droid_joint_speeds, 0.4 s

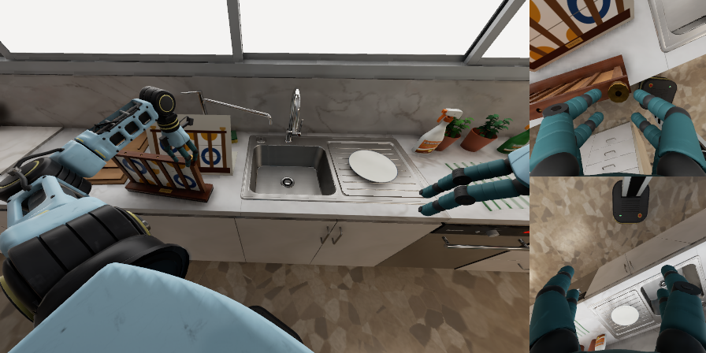R joints -37 136 67 110 -50 94 150, 380 -157 1403, 0 0 -100, 0 100 0, 112, tips 19 -66 131, 19 66 131, -19 66 131, -19 -66 131. L joints -17 75 25 93 76 -98 91, 382 552 1173, 1 0 -100, 8 -100 0, 41, tips 18 28 131, 19 -29 131, -19 -28 131, -19 28 131. Torso joints 933. Base. Head 32 49. Camera 120 43 1630, 56 34 -75, 52 -85 0

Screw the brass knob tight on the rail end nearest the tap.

[0.00, 0.00, 0.00, 0.00, 0.00, 0.00, 0.00, 0.00, 0.000, 0.000, 0.000, 0.000, 0.000, 0.000, 0.000, 0.000, 0.000, 0.000, 0.000, 0.000, 0.21, 0.09, -0.32, 0.00, 0.06, 0.08, 2.03, 0.63, 0.000, 0.000, 0.000, 0.000, 0.000, 0.000, 0.000, 0.000, 0.000, 0.000, 0.000, 0.000, -0.001, 0.000, 0.000, 0.000, 0.00, 0.00]
